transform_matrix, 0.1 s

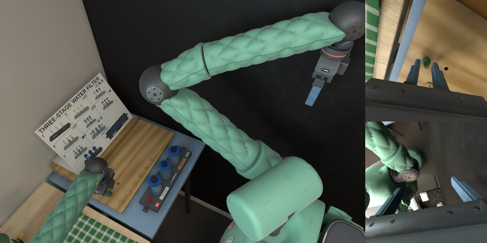R 103 -362 1523, 0 0 -100, 0 -100 0, 110. L 715 45 929, 0 0 -100, 27 -96 0, 26. Base. Camera 133 316 2059, 34 -54 -77, -86 -51 -2
right matrix: 1.000 0.001 -0.002 0.103 0.001 -1.000 0.000 -0.362 -0.002 0.000 -1.000 1.523; gripper: 0.110
left matrix: 0.964 0.267 -0.003 0.715 0.267 -0.964 0.001 0.045 -0.002 -0.002 -1.000 0.929; gripper: 0.026
base: 0.000 0.000 0.000

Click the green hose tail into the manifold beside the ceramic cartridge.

right matrix: 1.000 0.000 -0.001 0.103 0.000 -1.000 0.001 -0.362 -0.001 -0.001 -1.000 1.523
left matrix: 0.964 0.267 -0.001 0.715 0.267 -0.964 0.001 0.045 -0.001 -0.001 -1.000 0.920
